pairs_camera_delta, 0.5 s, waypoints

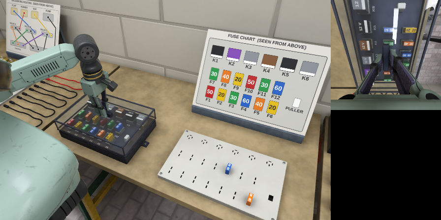R -227 0 906, 5 76 65, -46 60 -66, 16. Base. Camera 675, -5 -75 -65

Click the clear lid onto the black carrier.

position x=+1 y=+15 z=+13 rotation rx=+0.0 ry=+0.1 rz=-0.1 grip=-15
